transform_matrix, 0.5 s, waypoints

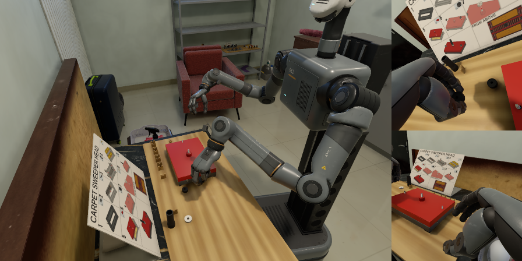R 481 -309 145, 0 59 -81, 90 36 26, 50, tips 17 14 124, 27 80 125, 6 80 125, -13 40 67. L 545 155 109, 0 0 -100, -79 -62 0, 16, tips 16 -30 123, 25 -62 125, 6 -64 124, -13 -41 58. Base. Camera 632 766 748, -10 -82 -56, -99 13 -3
right matrix: -0.445 0.895 -0.004 0.481 0.723 0.362 0.589 -0.309 0.529 0.259 -0.808 0.145; gripper: 0.050; thumb: 0.017 0.014 0.124; index: 0.027 0.080 0.125; middle: 0.006 0.080 0.125; ring: -0.013 0.040 0.067
left matrix: 0.616 -0.788 0.000 0.545 -0.788 -0.616 0.004 0.155 -0.003 -0.003 -1.000 0.109; gripper: 0.016; thumb: 0.016 -0.030 0.123; index: 0.025 -0.062 0.125; middle: 0.006 -0.064 0.124; ring: -0.013 -0.041 0.058
base: 0.000 0.000 0.000

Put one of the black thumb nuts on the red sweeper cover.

right matrix: -0.446 0.895 -0.004 0.481 0.722 0.362 0.589 -0.308 0.529 0.259 -0.808 0.145
left matrix: 0.647 -0.762 -0.003 0.552 -0.762 -0.647 0.000 0.065 -0.002 0.002 -1.000 0.100; gripper: 0.002; thumb: 0.018 -0.042 0.120; index: 0.024 -0.055 0.123; middle: 0.006 -0.059 0.122; ring: -0.013 -0.042 0.057
base: 0.000 0.000 0.001
